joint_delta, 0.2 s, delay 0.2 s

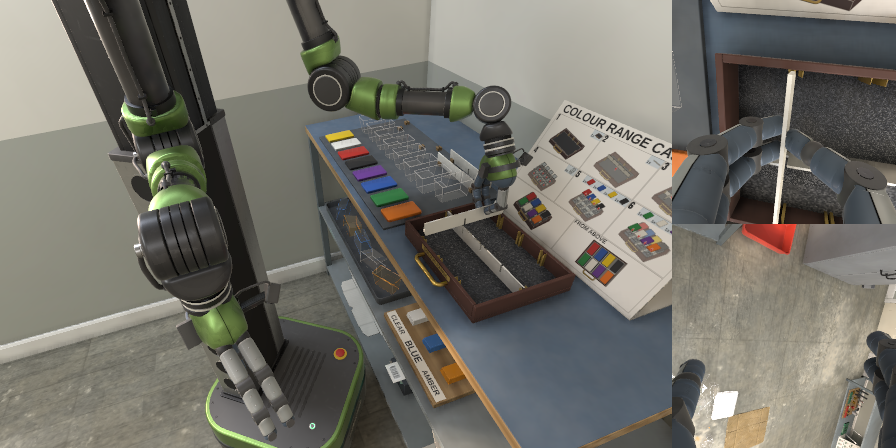R joints 47 -23 126 -2 -109 -13, 294 -427 174, 46 -31 -83, 69 -47 56, 126, tips 0 -75 146, 12 74 147, -12 74 147. L joints -1 10 80 26 -71 123, 553 186 89, -8 12 -99, 60 -79 -15, 0, tips 0 8 145, 12 -7 146, -12 -7 146. Torso joints 816. Base. Camera 513 -628 643, -31 73 -60, 94 33 -9

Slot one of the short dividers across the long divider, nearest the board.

R499500500500500501500i500500500m500500500 L501509437508549478500t500487494i500513494m500512494 B500500500
